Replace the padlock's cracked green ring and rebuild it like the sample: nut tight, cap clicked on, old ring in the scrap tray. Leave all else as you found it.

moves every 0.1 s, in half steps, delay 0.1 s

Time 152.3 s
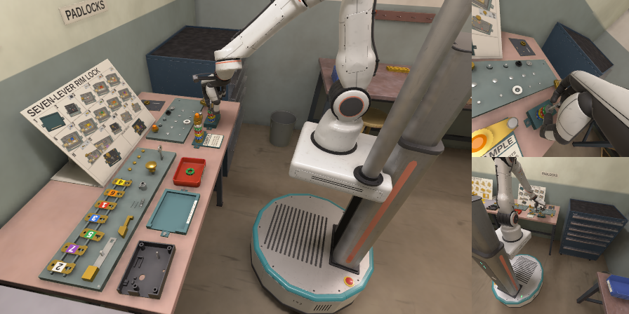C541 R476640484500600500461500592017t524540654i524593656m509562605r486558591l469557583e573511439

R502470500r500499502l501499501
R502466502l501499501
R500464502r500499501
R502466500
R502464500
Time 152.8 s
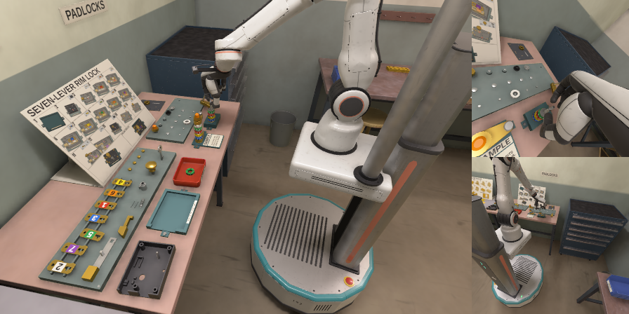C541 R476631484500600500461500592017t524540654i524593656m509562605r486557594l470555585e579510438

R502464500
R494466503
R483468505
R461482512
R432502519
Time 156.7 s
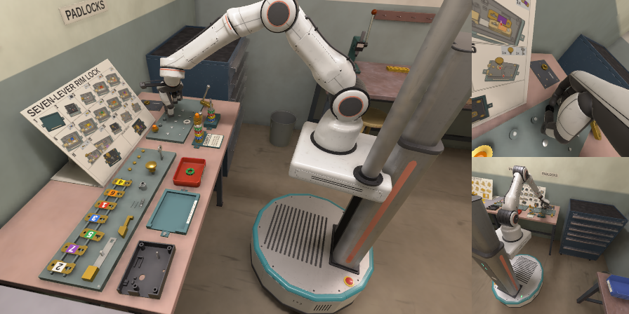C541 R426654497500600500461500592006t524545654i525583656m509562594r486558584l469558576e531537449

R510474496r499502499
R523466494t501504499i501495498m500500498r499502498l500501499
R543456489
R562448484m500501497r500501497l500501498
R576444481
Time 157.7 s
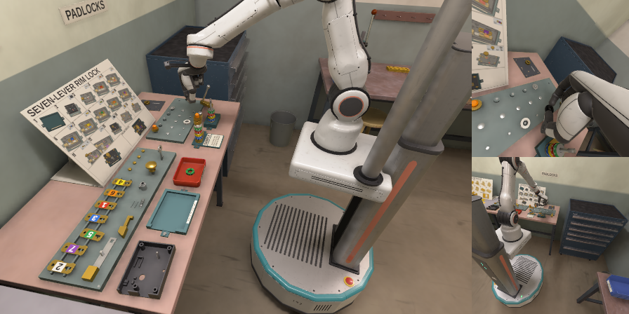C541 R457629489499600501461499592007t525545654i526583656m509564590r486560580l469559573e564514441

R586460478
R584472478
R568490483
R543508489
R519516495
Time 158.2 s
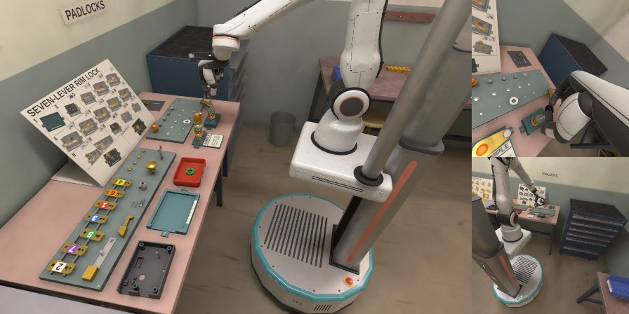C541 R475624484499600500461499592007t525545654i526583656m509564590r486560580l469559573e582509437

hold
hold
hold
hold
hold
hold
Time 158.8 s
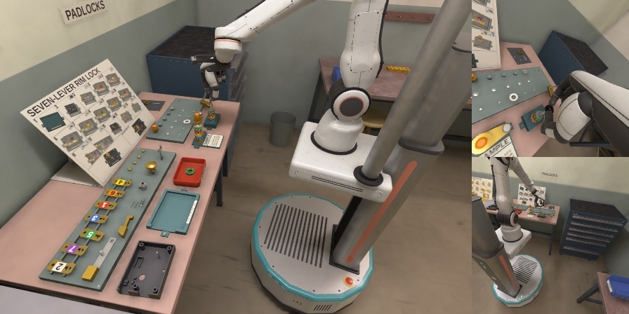C541 R476625484500600500461500592007t525545654i526583656m509564590r486560580l469559573e582509438

hold
R502506502
R503512504
R503514504
R502512502
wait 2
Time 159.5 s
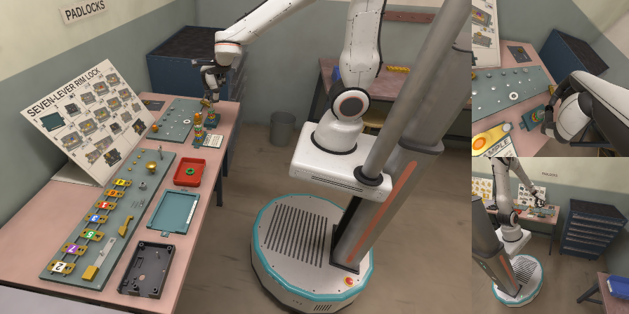C541 R476628484500600500461500592007t525545654i526583656m509564590r486560580l469559573e580509438

hold
R500514500
R500530500
R502542500
R502544500
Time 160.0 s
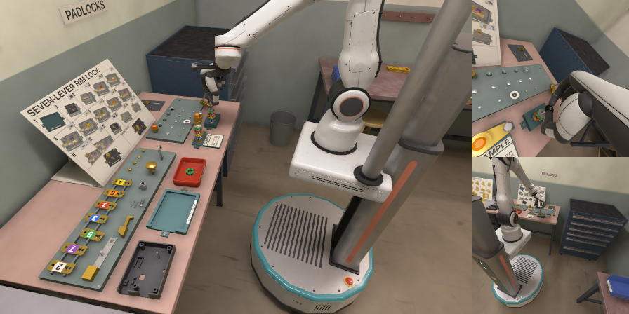C541 R476633484500600500461500592007t525545654i526583656m509564590r486560580l469559573e577510439

R502536502
R502524502
R502510500t500504499i501496499m500499501r500500501l501499501
hold
Rm500499502r500500502
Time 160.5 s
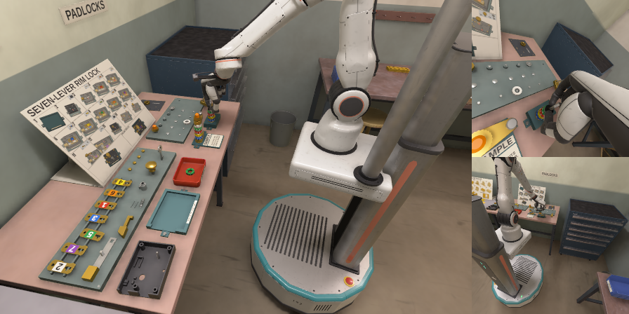C541 R476640484500600500461500592007t525545655i526583657m509563591r486560581l469559574e573511439

hold
hold
Rt500502499i500498499
Rt501500500i500499500m500500499r500500499
Rt500499500i500501500
Rt500498500i500502500
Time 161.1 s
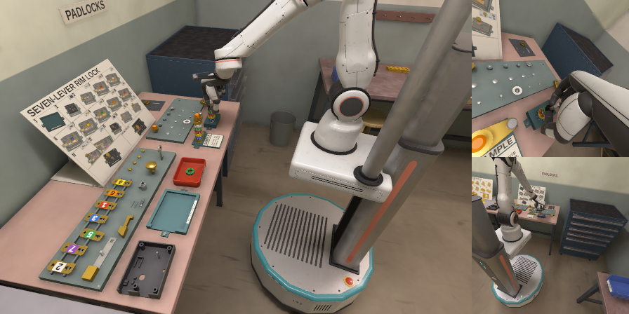C541 R476640484500600500461500592007t525544655i526583657m509563591r486560582l469558574e573511439

Rt500497500i500503500
Rt500496500i500503500
Rt500494500i499509500m500499505r500498503l501498503
Rt500497500m500500509r500496505l501497504
Rt500499500i499505500m500500509r500498509l501498507
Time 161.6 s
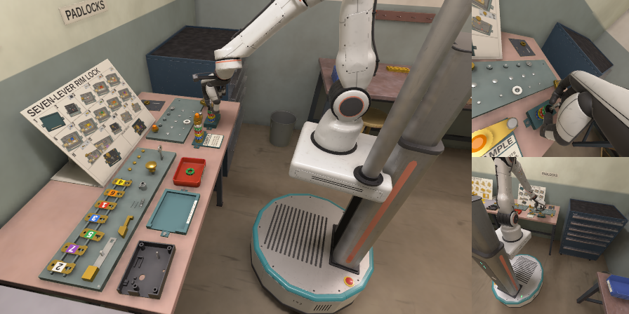C541 R476640484500600500461500592017t525539654i525592657m509562597r486557585l470556577e573511439

Rm500500508l500500506
Rr500501505
Rt500501500m500500503r500500503l500500503
hold
hold
hold
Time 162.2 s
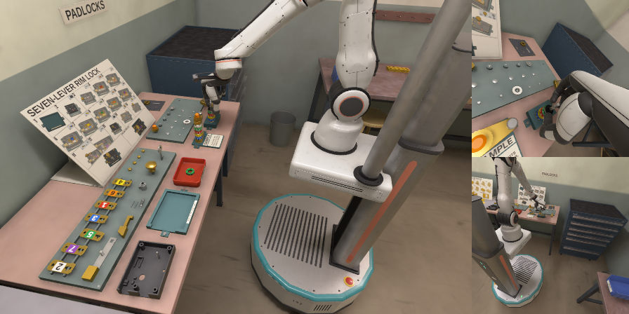C541 R476640484500600500461500592017t525540654i525593657m509562605r486557593l469555584e573511439

hold
R502492502
R502480502
R502470500
R500466500
R500466500
R502466502
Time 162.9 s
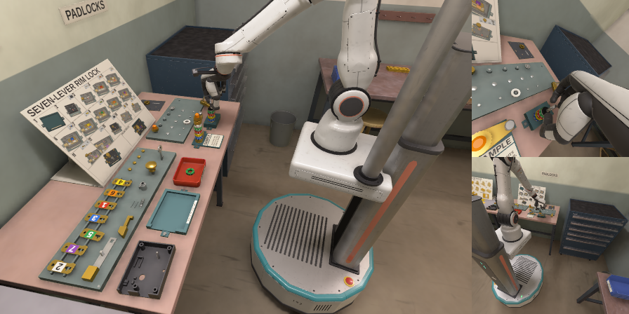C541 R476633484500600500461500592016t525540654i525593657m509562605r486557594l469555584e578510438

R502466500
R502464500
R494466499500498500500
R477470498500496500500
R455488495500492500500
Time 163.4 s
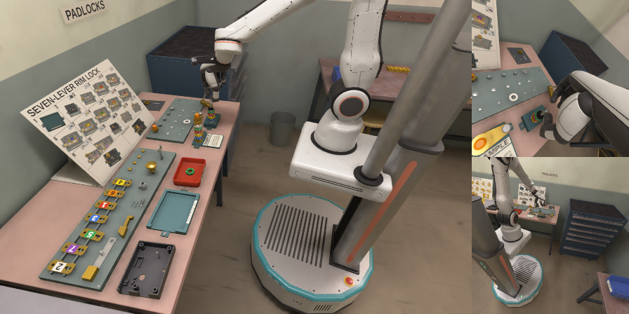C541 R475624484500600500460500592016t525540654i525593657m509562605r486557594l469555584e581509438

R428508492500490500500
R413530488500488500500
R413546488500486500500
R430562491500486502500
R452576494501486504500
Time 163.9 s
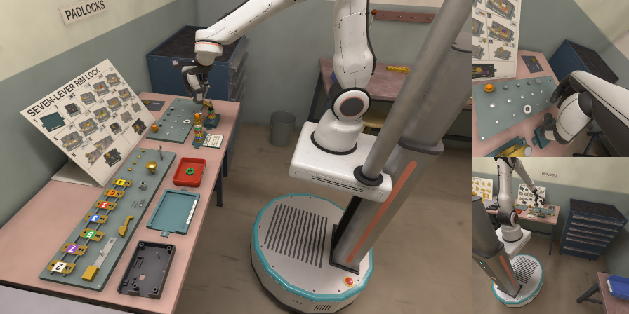C541 R454631481501600500451501587016t525540654i525593657m509562605r486557594l469555584e561515440

R475578496501488504500
R492564499499490504500
R502544500499494504500
R504522501
R502510502500498502500
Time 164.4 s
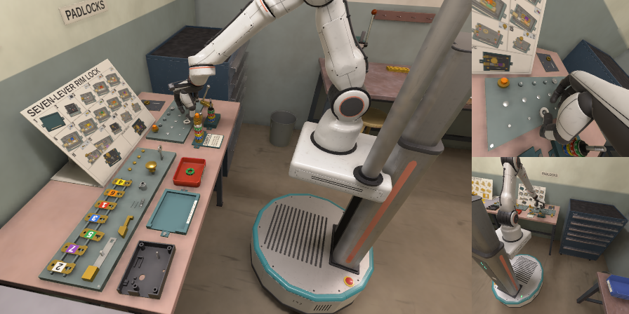C541 R449648480500600500443500582016t525540654i525593657m509562605r486557594l469555584e552519442

hold
hold
hold
hold
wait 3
R504512499
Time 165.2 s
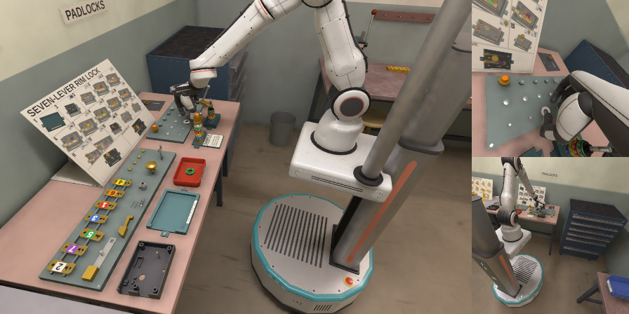C541 R449649481500600500443500582016t525540654i525593657m509562605r486557594l469555584e552519442

R504524499
R504528499
R502520500
hold
R502500500
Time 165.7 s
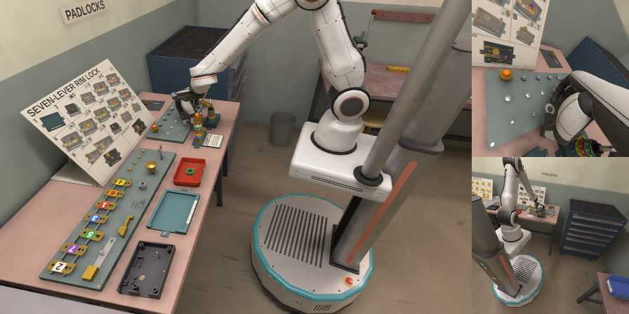C541 R449655480500600500443500582016t525540654i525593657m509562605r486557594l469555584e549521443

hold
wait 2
R502498502t500505500i500494500
Rt500511500i501489500
Rt500501500i500498499
Rt500502499i500498498m500500496r500501497l501501497
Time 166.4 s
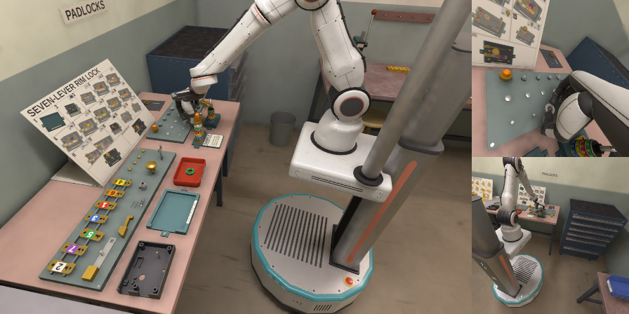C541 R449654480500600500443500582010t524544655i525588657m509562605r486557594l469555584e549521443

Rt501503497r500500496l501501496
Ri500497499m500500495r500500496
Rt500504499i500496499m500500495r500500496l501501496
Rr500500496
R502494500i501496498m500500496r500501496l501501497
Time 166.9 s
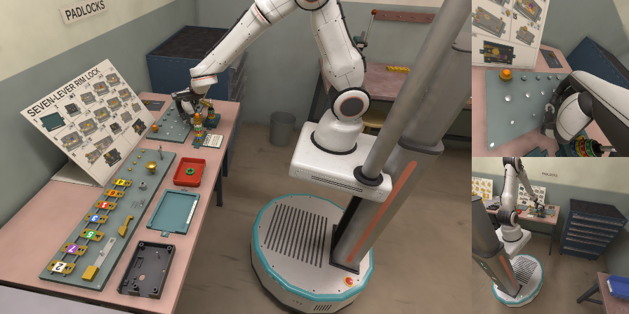C541 R449655480500600500443500582010t525544655i525588656m509562597r486557587l470557578e549521443

R502486500t500505498i501496498m500500496r499501496l500501497
R502470500500502500500
R502452502500506500500m500500496r499501496l500501497
R506430501500510500500
R512410500500512500500m500501497r500501497l500501497
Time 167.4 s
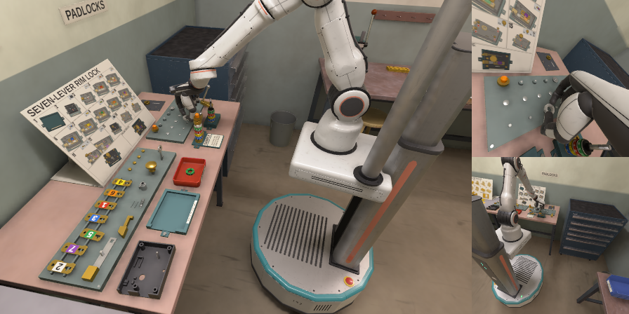C541 R450644481499600500446500584010t524544655i525588656m509562591r486558581l469559574e554518442

R529406501500512500500m500502498r500502498
R554416505500512498500
R577434510500514498500
R589456512500514498500
R587474510500512498500
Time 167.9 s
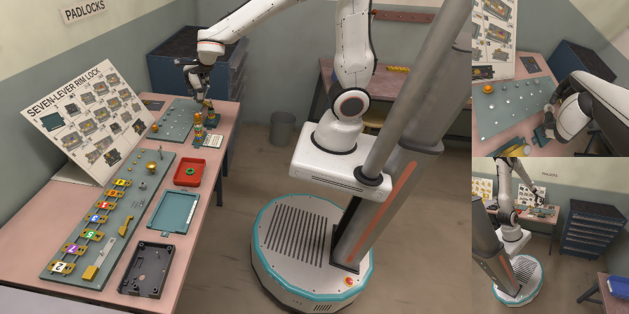C541 R465625482499600500457499590011t524544655i525588656m509564589r486560579l469560572e574511439

R570490509500508498500
R548498506500506498500
R527500504
R512500502
hold
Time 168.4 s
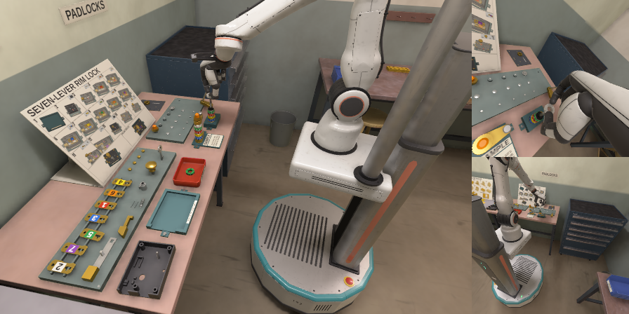C541 R476623484499600500461499592011t524544655i525588656m509564589r486560579l469560572e583509437

R502500502500500498500
hold
hold
hold
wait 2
R502514500
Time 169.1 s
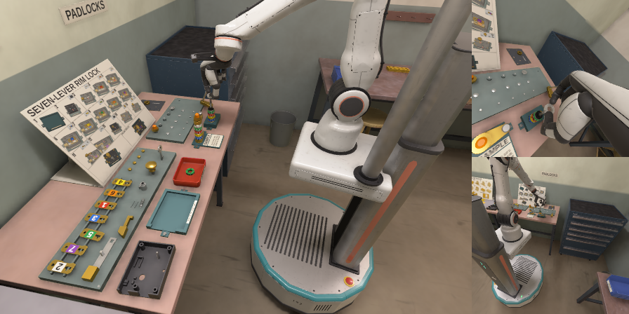C541 R476623484500600500461500592011t524544655i525588656m509564589r486560579l469560572e583509437

R504532497
R502546498
R502546500
R502536502
R502526502
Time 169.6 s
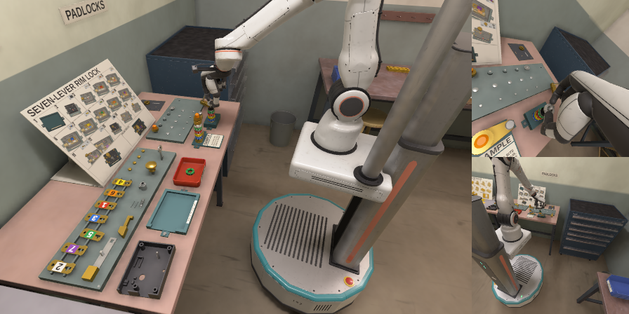C541 R477634483500600500461500592011t524544655i525588656m509564589r486560579l469560572e577510438

R500518500
R502514500
hold
R502500500
hold
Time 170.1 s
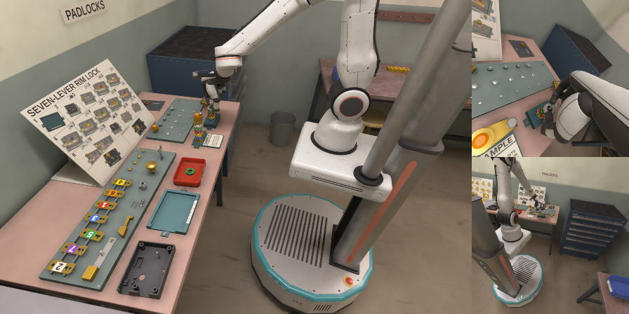C541 R477637483500600500461500592011t524544654i525588656m509564589r486560579l469560572e575510439

hold
hold
Rt500502499i500498499
Rt500499500i500499500
Ri500501500
Rt500498500i500502500
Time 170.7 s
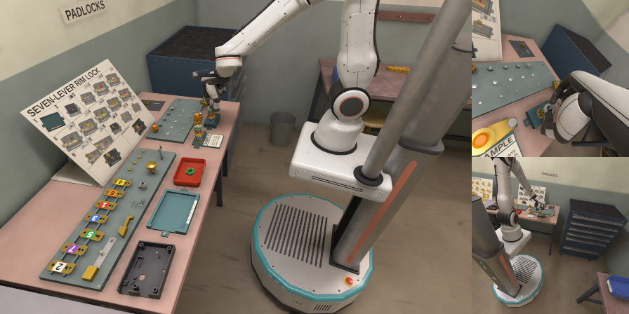C541 R477637483500600500461500592011t524544654i525588656m509564589r486560579l469560572e575510439

Rt500497500i500504500m500500501r500500501l500500501
Rt500497500i499504500m500499507r500497504l500499502
Ri499503500m500497510r500498509l501497507
Rm500498511r500499506l501498504
Rm500500508r500500504l501498507
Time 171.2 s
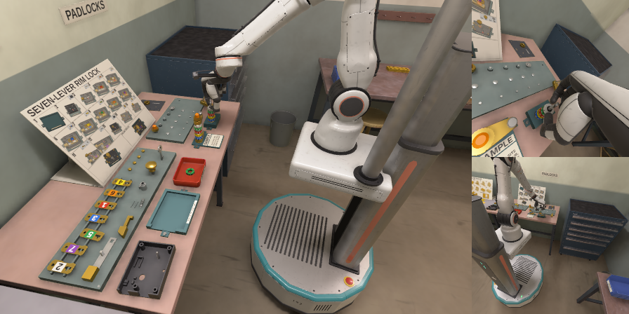C541 R477637483500600500461500592016t524540654i524593656m509561598r486558586l469557577e575510439

Rm499501505r500500503l501499506
Rl501499506
Rm500500502r500500503
R500492502r500500503
R500480502r500500503
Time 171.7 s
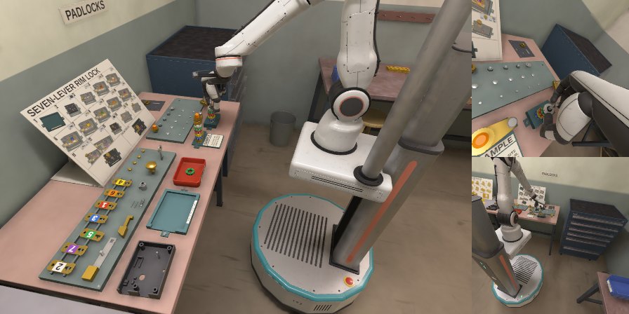C541 R477637483500600500461500592016t524540654i524593656m509562605r486558591l470555585e575510439

R502468500
R504464499
R502464500
R502464502
R496464503
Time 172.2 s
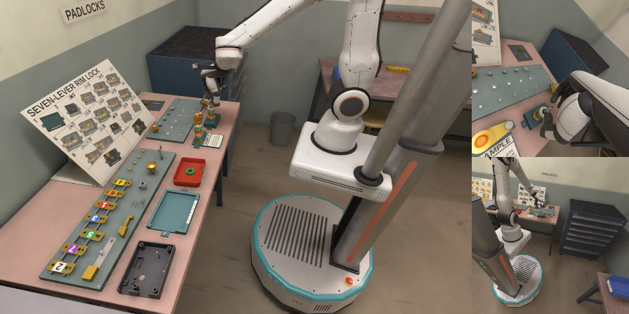C541 R476629483500600500461500592016t524540654i524593656m509562605r486558593l470556585e581509438

R487466508
R467478520
R439498534
R420520545
R416538546
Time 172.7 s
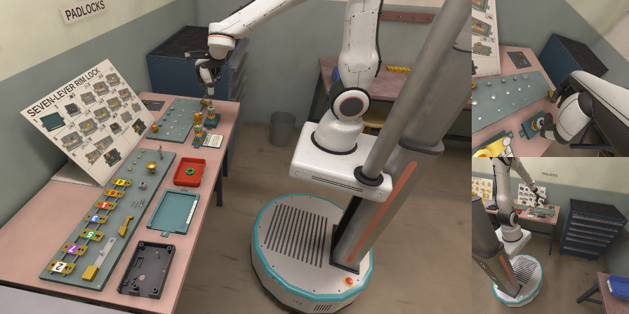C541 R466624489500600500461500592016t524540654i524593656m509562605r486558593l470556585e570512441

R420548545
R420552545
R422554543
R422556543
R424554543
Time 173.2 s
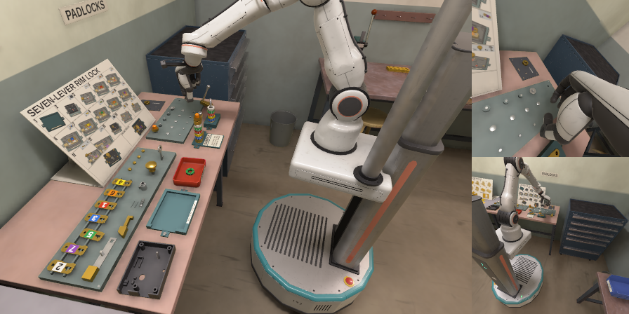C541 R444638501501600499461501592016t524540654i524593656m509562605r486558593l470556585e545525449

R430552540
R444548531
R465540520
R483528509
R494520503
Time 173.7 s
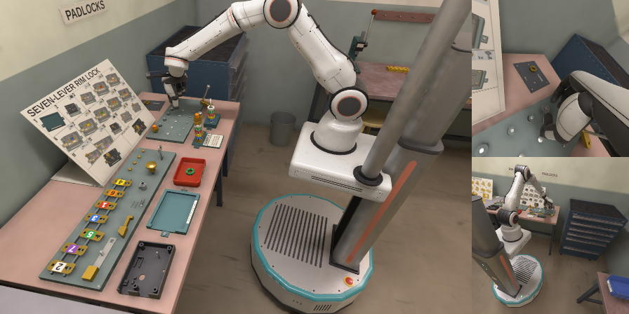C541 R429651509501600499461501592016t524540654i524593656m509562605r486558593l470556585e532537454

R500514500
R502506500
hold
hold
hold
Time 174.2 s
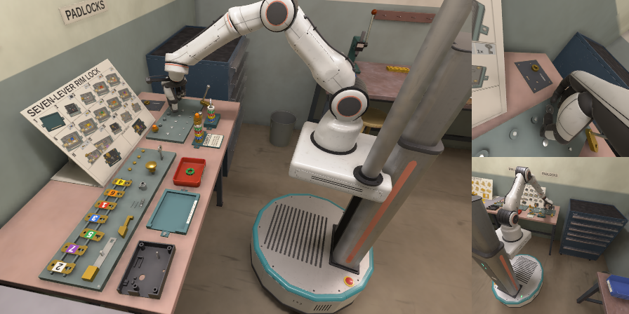C541 R428654509500600500461500592016t524540654i524593656m509562605r486558593l470556585e532538454

hold
Rt500505500i501495500
Rt500511500i501489500
Rt500511500i501488500
Rt500508500i500495500
Rt500496499i500499499
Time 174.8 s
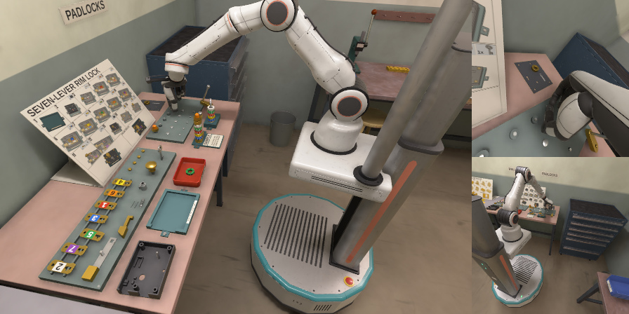C541 R428654509500600500461500592004t524548656i525585658m509562605r486558593l470556585e532538454

Rt501498497i501497497m500500496r500500497l500500497
Rt501498498m500499495r500500496l501500496
Rt501503499i501496499m500500495r500500496
Ri500497500m500500495r500500496l501501496
Rm500500496r500500496
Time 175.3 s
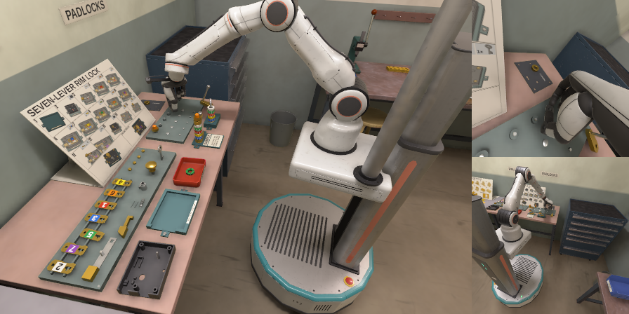C541 R428654509500600500461500592006t525545654i526583656m509562599r486557588l470556580e532538454

Rm500500496r500501496l500501497
Rm500500496r500501496l500501497
R502494500m500501497r499501497l500501497
R502486500
R510474496m500501499r499502499l500501499
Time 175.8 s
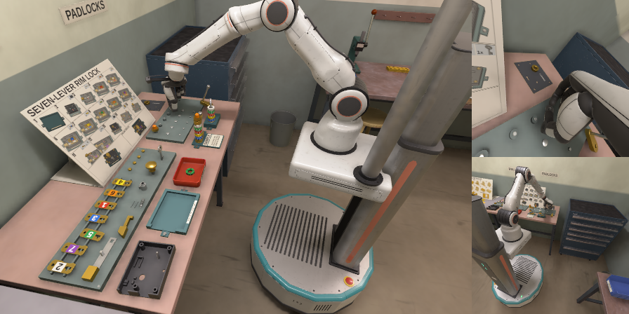C541 R428653509500600500461500592006t525546654i525584657m509562593r486558583l470558575e532537454

R523462490
R541452479
R562446468
R573444462
R576444459
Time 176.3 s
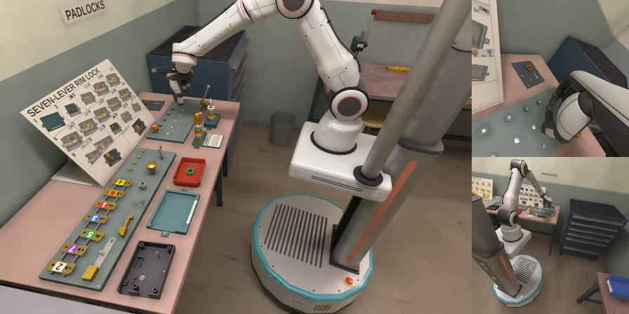C541 R440641503499600500461499592006t525546654i525584657m509563593r485560583l469558575e545525449

R579444461
R581442460
R580446458
R580450458
R582460458
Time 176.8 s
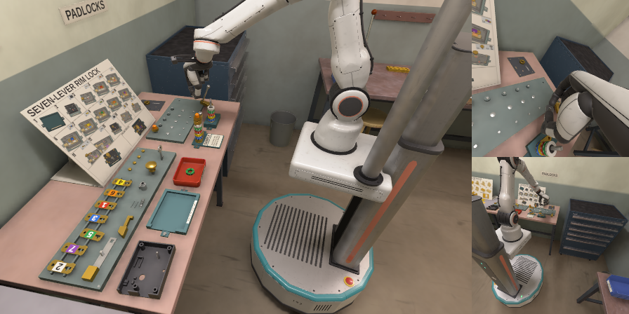C541 R462626491498600501461499592006t525546654i525584657m509563593r485560583l469558575e569512441

R580476458
R565494465
R541510479
R521514491
R508510497
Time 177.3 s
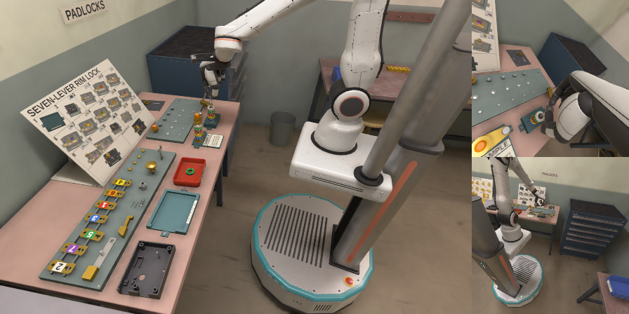C541 R476625484499600501461499592006t525546654i525584657m509563593r485560583l469558575e582509437

hold
hold
hold
hold
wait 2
R502506502
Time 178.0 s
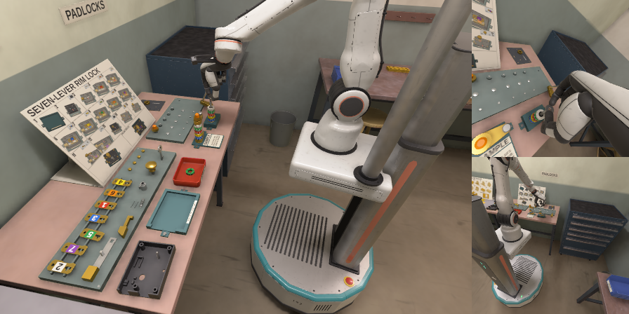C541 R476625484500600500461500592006t525546654i525584657m509563593r485560583l469558575e582509438

R502512502
R502514502
R502510500t500502500i501496498
hold
R500500500
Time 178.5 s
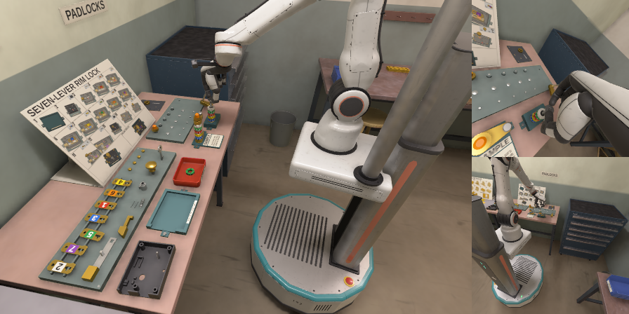C541 R476628484500600500461500592006t525545655i526583656m509563593r485560583l469558575e580509438

Rt500504499m500500499r500500499l501500499
hold
R502500502
R502510502
R502520500t500503498m500501499r500501499l500500499
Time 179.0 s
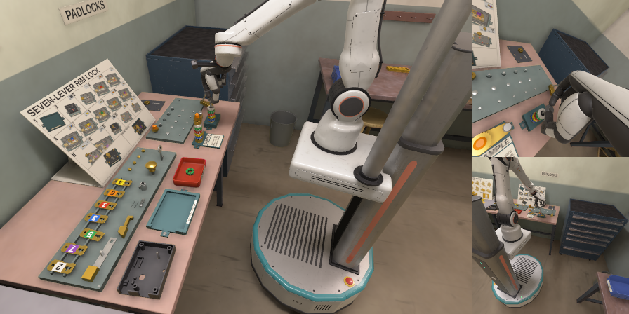C541 R476629484500600500461500592006t525545655i526583656m509563592r486560582l470558574e579509438

R502530500
R502534500
R502528500
R502516500
hold
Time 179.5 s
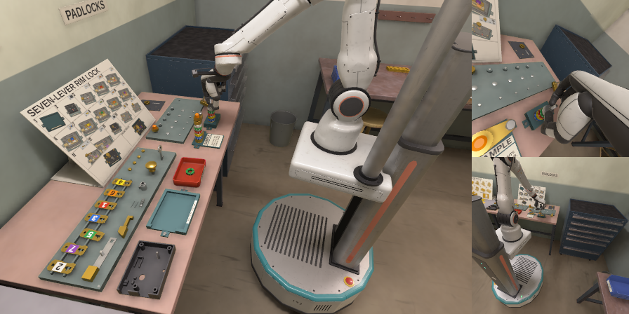C541 R476637484500600500461500592007t525545654i526583656m509564591r486560581l469558573e575510439

R502500502
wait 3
Rt500502500i500499500l500500501
Rt500499500i500499500l500500501
Ri500501500l501500500
Rt500498500i500502500l500500499
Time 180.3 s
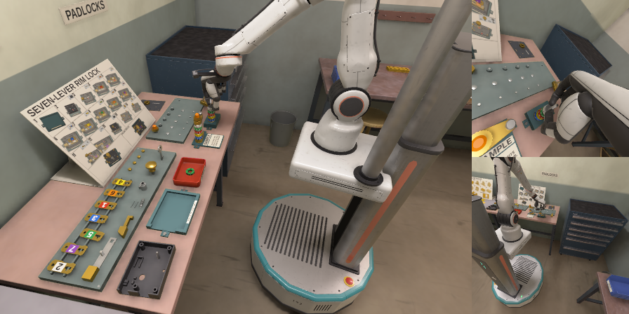C541 R476637484500600500461500592007t524545654i526583656m509564591r486560581l469558574e575510439

Rt500497500i500503500
Rt500496500i499504500
Rt499491500i498510500m500499505r500499503l501498503
Rt499488502i498511500m500498509r500500505l502497505
Rt499494500m500498510r500500506l501498507
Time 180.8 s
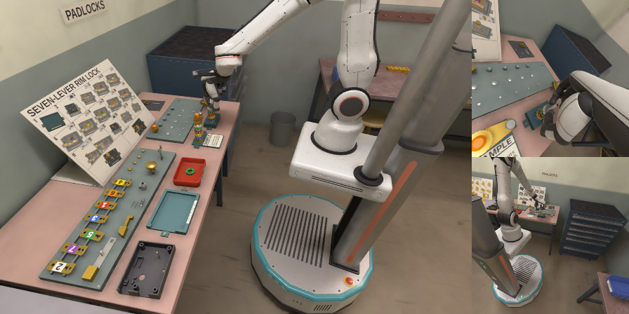C541 R476637484500600500461500592019t524537654i524591656m509563594r486560583l469557575e575510439

Rt500501500m500500508r500500505
Ri500501500
Rm499500503r500500503l501500502
Rl501500502
Rm500500501r500499502l501500503
Rr500499502
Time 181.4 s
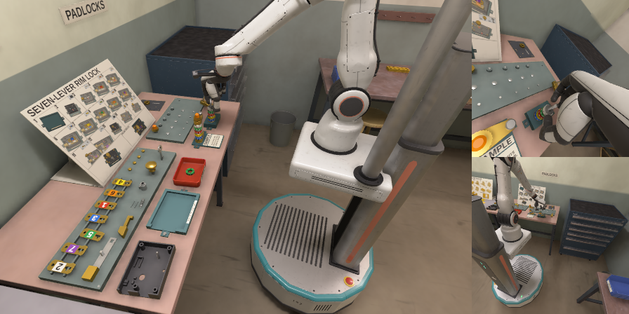C541 R476637484500600500461500592023t524536655i524597656m509562605r486559591l470555583e575510439

hold
R502492500r500499501l500500501
R502480500r500499501
R502466500r500499501
R502458500r500499501
R502454500
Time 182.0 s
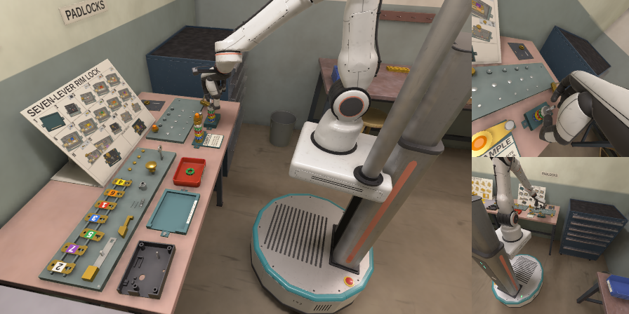C541 R476630484500600500461500592022t524536655i524597656m509562605r486558593l469555585e579510438

R502454500
R500458502
R502464502
R502476500
hold
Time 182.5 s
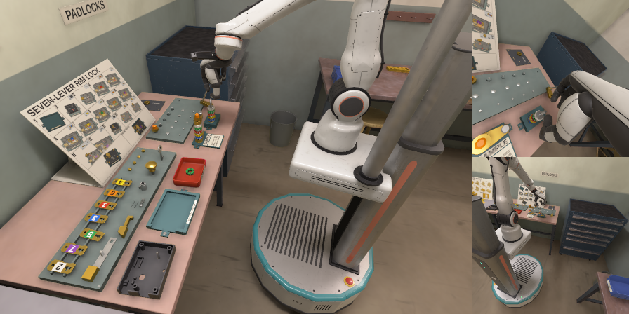C541 R476621484500600500461500592022t524536655i524597656m509562605r486557594l469555585e584509437

hold
hold
hold
Rt500499501i500502503m500500501
Rt501492511i500513514m499501516
Rt500474520i501531521m498519548
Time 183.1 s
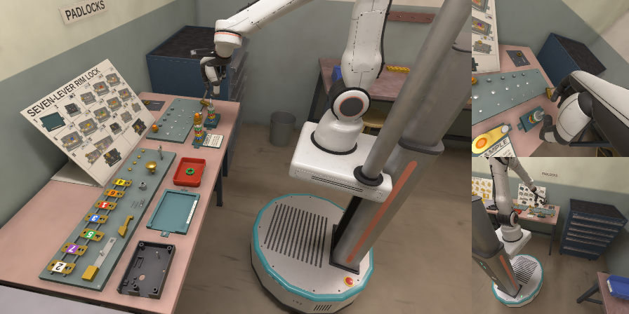C541 R476620484500600500461500592028t524533659i524602663m509561611r486557594l469555585e584509437

Rt501461518i507542515m498551564
Rt498462508i508529506m501579549
Ri507515499m502564520
Rt498490498i504506499m502535502
hold
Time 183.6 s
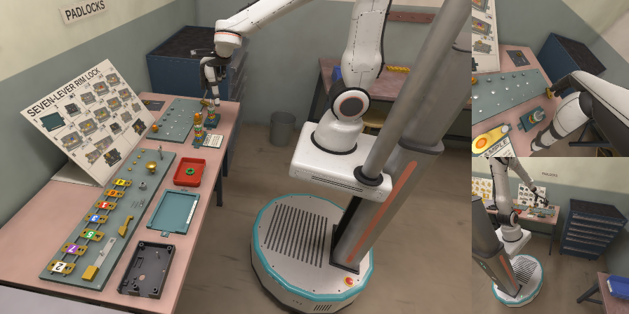C541 R476620484500600500461500592136t522486676i533647677m509646678r486557594l469555585e584509437

hold
hold
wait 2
R502492502t499510501i500492501m500495500
R501484506500502502500t499516501i500487501m500489500
R499482518499508504500t500516501i500487500m500487500
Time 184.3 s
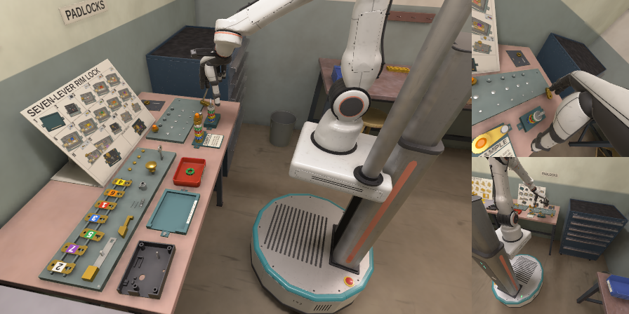C541 R476619484499600500462500592125t521495676i534640678m509643678r486557594l469555585e585509437

R499484531499514506500t500513500i500488500m500487500
R497490541499518508500t500514500i500488500m500487500
R494496548499520508500t500514500i500487500m500488500
R494500552499520508500t500513500i500488500m500488500
R494500552500520510500t500510500i500488500m500488500
